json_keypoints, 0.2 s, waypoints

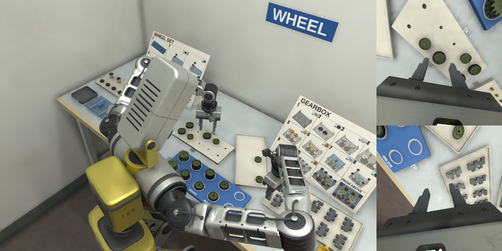R 416 -265 121, 0 0 -100, 100 5 0, 48. L 470 180 73, -1 0 -100, -72 70 0, 51. Base. Camera -215 -588 1045, 44 59 -68, 80 -59 0
{"right": {"points": [416.0, -265.0, 241.3, 381.7, -266.7, 121.3, 450.1, -263.6, 121.3]}, "left": {"points": [471.1, 180.0, 192.9, 445.1, 204.6, 73.1, 495.8, 155.3, 72.8]}, "base": [0.0, 0.0, 0.000]}

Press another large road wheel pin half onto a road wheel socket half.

{"right": {"points": [416.1, -264.7, 241.2, 381.8, -266.5, 121.2, 450.2, -263.4, 121.2]}, "left": {"points": [471.5, 180.8, 183.9, 445.8, 205.6, 64.0, 496.5, 156.4, 63.8]}, "base": [0.0, 0.1, 0.000]}
